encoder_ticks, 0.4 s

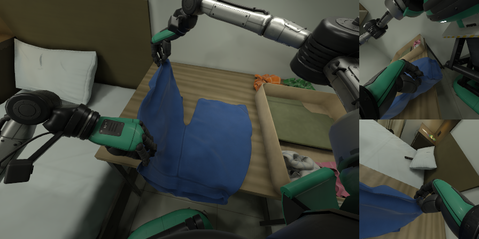R joints 103 41 -92 74 102 -56 -16, 646 -154 976, 0 0 -100, 70 72 0, 0, tips 14 50 120, 24 57 126, 4 59 126, -12 51 122, -28 53 109. L joints 39 32 -37 126 91 -86 -42, 305 -5 925, -10 -23 -97, 34 90 -25, 0, tips 14 -52 119, 27 -55 125, 4 -59 126, -13 -51 122, -27 -53 110. Torso joints 223. Base. Head -20 43. Camera 141 -28 1267, 58 -25 -78, -34 -94 5
3220,2518,1006,2889,3213,1409,1867,0,14,50,120,24,57,126,4,59,126,-12,51,122,-28,53,109,2491,2417,1628,3477,3086,1074,1568,0,14,-52,119,27,-55,125,4,-59,126,-13,-51,122,-27,-53,110,223,0,0,2048,1819,2536

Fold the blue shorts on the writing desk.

3245,2657,1027,2975,3272,1348,1772,0,19,73,107,20,37,116,5,46,120,-12,51,122,-28,53,109,2559,2334,1543,3514,2992,1075,1715,0,20,-74,106,19,-37,116,4,-46,121,-13,-51,122,-27,-53,110,222,0,0,2048,1821,2536
